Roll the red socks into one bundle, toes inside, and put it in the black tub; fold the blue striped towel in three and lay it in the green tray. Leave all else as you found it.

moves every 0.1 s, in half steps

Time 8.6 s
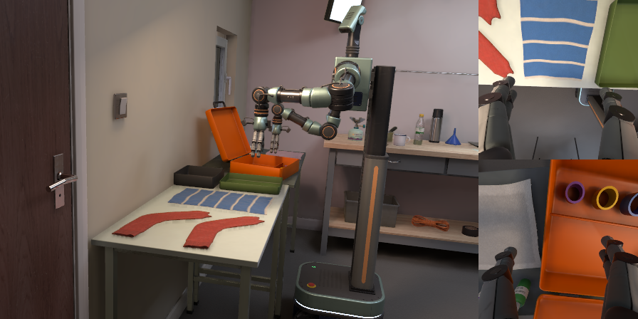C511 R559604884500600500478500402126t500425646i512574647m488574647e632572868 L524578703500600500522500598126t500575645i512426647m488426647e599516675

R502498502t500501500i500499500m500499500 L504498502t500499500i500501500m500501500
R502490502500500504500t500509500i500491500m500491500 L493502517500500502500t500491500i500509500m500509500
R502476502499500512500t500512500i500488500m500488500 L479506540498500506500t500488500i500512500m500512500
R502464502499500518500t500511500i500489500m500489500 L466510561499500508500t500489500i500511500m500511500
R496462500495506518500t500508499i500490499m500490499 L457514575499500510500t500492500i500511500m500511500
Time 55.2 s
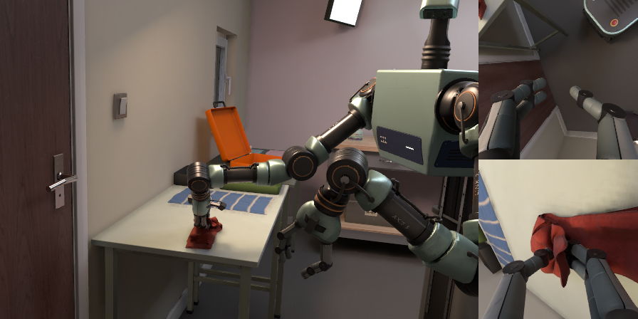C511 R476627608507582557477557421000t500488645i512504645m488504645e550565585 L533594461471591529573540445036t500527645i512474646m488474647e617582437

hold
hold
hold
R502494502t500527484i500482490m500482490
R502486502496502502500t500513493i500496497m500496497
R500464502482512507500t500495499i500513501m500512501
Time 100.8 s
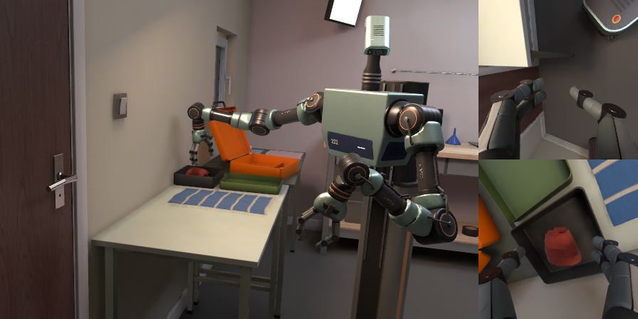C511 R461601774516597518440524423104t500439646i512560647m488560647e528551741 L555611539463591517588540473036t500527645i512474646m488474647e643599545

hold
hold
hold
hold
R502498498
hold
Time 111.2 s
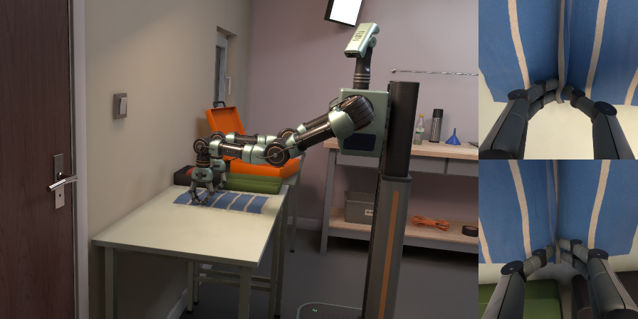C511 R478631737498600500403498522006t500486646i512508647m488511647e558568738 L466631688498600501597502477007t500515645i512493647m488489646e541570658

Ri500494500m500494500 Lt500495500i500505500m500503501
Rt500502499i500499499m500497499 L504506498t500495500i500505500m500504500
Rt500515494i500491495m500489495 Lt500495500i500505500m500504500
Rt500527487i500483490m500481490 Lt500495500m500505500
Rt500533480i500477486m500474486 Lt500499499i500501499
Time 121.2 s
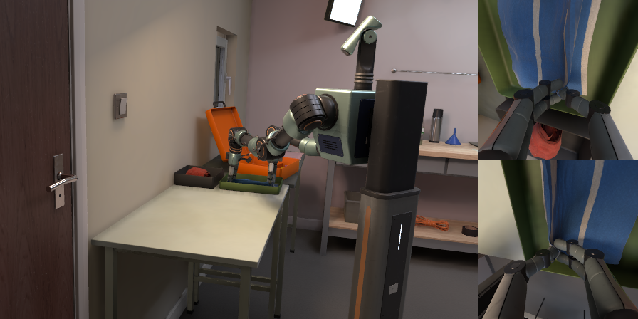C511 R544624758494595470518530594000t500492643i512502646m488504644e604573719 L496625767492596528481526405000t500508645i512499646m488498645e534570677

R498520474490500505500 L496516472488500497500
L499504486
R504498496498500500500
hold
R504498498t500526484m500480489 Lt500471480i500524485
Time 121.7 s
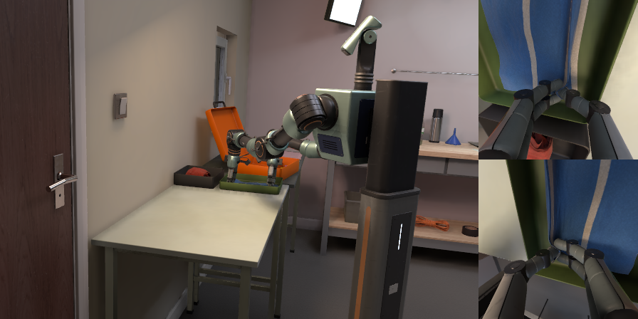C511 R543627755492594466517535592000t500492643i512502646m488504644e604574718 L495627763493597523481521404000t500508645i512499646m488498645e533569677

R502496500t500517490i500488492m500489494 L500494498t500480487i500514491m500511492
R502494502t500498499i500507499m500506500 L502492500t500500497i500493498m500493499
R504492502t500485502i500520501m500518502 L502492502t500515501i500479501m500480502
R504488502t500481503i500522502m500520503 L502488502t500519502i500477501m500478502
R502476502492500505500m500517502 L502476502t500517502i500481501m500482501
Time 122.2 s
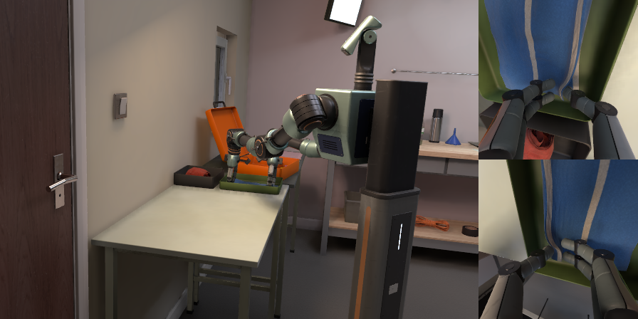C511 R543626756492594466517535592019t500481645i512517646m488517646e604574719 L495626764493597523481521404018t500519645i512483646m488483646e533568678

R502462504484500507500t500493501i500508500m500507501 L504460502t500507501i500492501m500492501
R504448506475500512500t500499500i500502500m500502500 L504446502i500498500m500498500
R504436506469500514500 L504436502
R507428508465500521500 L504424502t500499500i500501500m500501500
R505426508466500523500 L504422504
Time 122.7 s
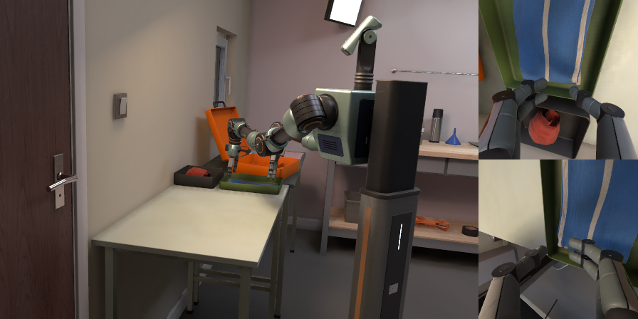C511 R543613757483582446512556582033t500475645i512524647m488524647e607566729 L496612765493597523481521404033t500526646i512475646m488476646e533565680

R504450506475500516500 L502448502
R504478500 L502480500
hold
hold
hold
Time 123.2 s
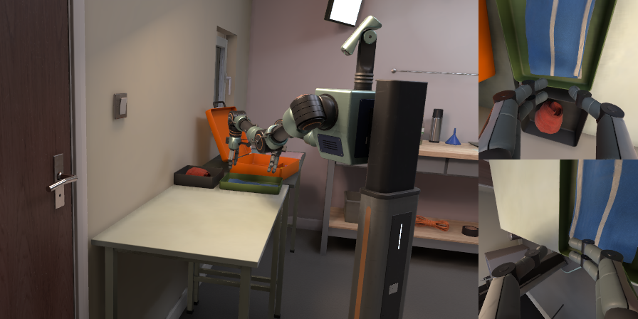C511 R544606758477574437507566575033t500475645i512524647m488524647e608562733 L496606766493597523481521404032t500525646i512476647m488476647e533563681

hold
hold
L504496496
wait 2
L502498498
hold
R504492496495502510500t500492500i500508500m500508500 L502492496t500508500i500492500m500492500
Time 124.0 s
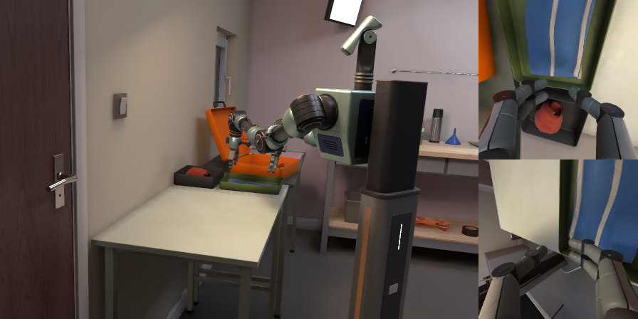C511 R544606758477574437507566575033t500475645i512524647m488524647e608562733 L496606766493597523481521404032t500525646i512476647m488476647e533563681

R503484492484502527500t500483500i500517500m500517500 L501482492t500517500i500483500m500483500
R507478489477500540500t500476500i500524500m500524500 L501474488t500524500i500476500m500476500
R505472490477500546500t500474500i500527500m500527500 L499470488t500526500i500473500m500473500
R503466488482502549500t500476500i500528499m500528499 L499462484t500528500i500473500m500472500
R501458484488504549500t500475500i500527499m500523500 L497454482t500527499i500477500m500477500
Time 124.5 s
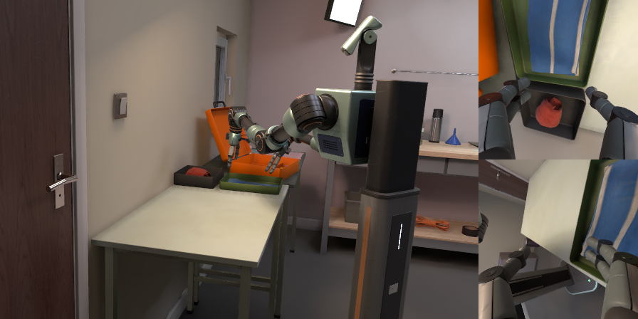C511 R544600756455552427484576564095t500444646i512556648m488556647e616571733 L496600764493597523481521404095t500557646i512444647m488444648e533564680

R500450478495504542500t500484500m500515500 L496446478t500519499i500485500m500485500
R500442476500502532500t500492500m500510499 L496440476t500510499i500489499m500490499
R501450480503502520500t500495499 L499450480
R501474488 L499474490t500499500
Rm500501500 Lt500499500
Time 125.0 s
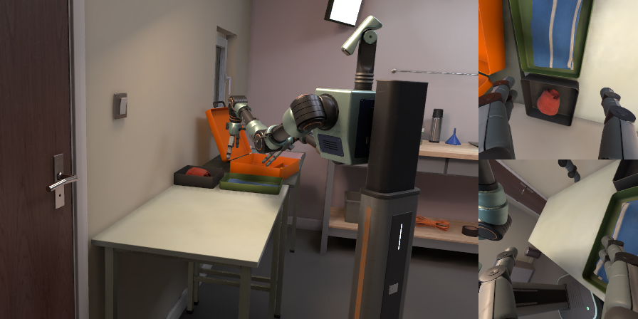C511 R543589751443539428468570564126t500425646i512574646m488573646e621580729 L495588760493597523481521404126t500576645i512426646m488427647e532563680

L500500498
hold
R500496498500500502500
hold
R502498498
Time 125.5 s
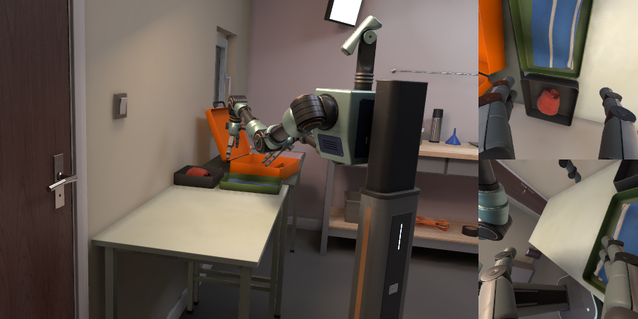C511 R543589752442538428467570564126t500424645i512574646m488574647e621580729 L495588760493597523481521404126t500575645i512426646m488426647e532563680

hold
hold
hold
hold
hold
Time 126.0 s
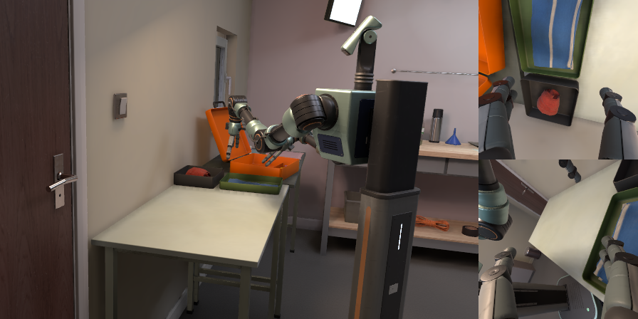C511 R543589752442538428467570564126t500424645i512574646m488574647e621580729 L495588760493597523481521404126t500575645i512426646m488426647e532563680

hold
hold
hold
hold
hold
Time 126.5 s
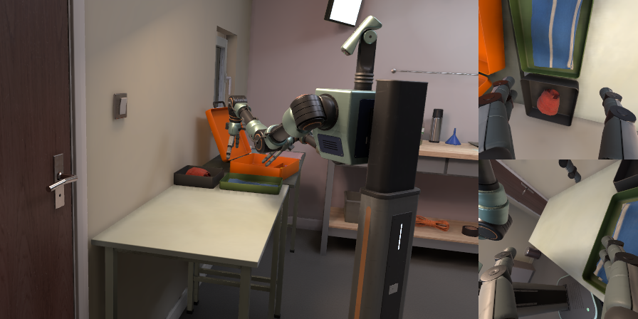C511 R543589752442538428467570564126t500424645i512574646m488574647e621580729 L495588760493597523481521404126t500575645i512426646m488426647e532563680

done
